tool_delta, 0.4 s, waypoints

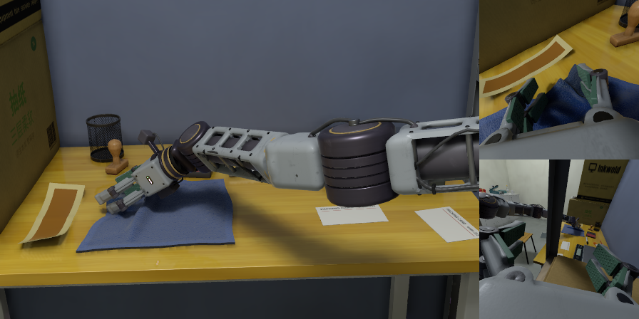R 711 215 1151, -95 17 -25, -22 17 96, 112. L -264 551 1169, -80 54 28, 32 -3 95, 72. Camera 580, -1 38 92, 100 3 0

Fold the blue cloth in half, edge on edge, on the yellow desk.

R499501499500500500500 L462526458500481501515
